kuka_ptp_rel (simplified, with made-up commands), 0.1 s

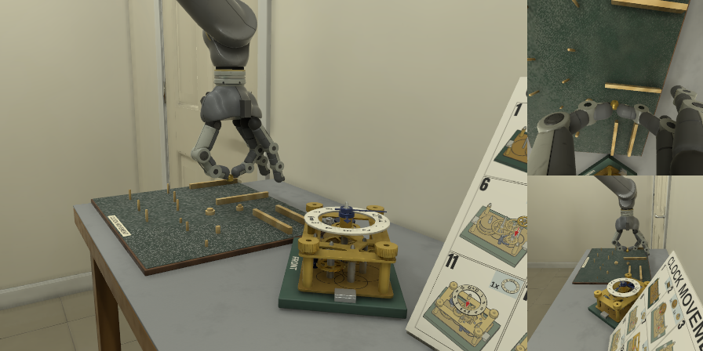R joints -51 58 -29 81 17 58 -10, 602 344 71, 0 0 -100, 99 11 0, 6, tips 0 -16 158, 30 100 174, 0 13 160, -30 95 176. Torso joints 875. Base. Camera 267 -438 267, 45 86 -22, 89 -46 1

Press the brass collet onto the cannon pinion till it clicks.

PTP_REL {A1 0.12, A2 -0.15, A3 0.03, A4 0.26, A5 0.01, A6 -0.13, A7 -0.14}
GRIP(0.0)
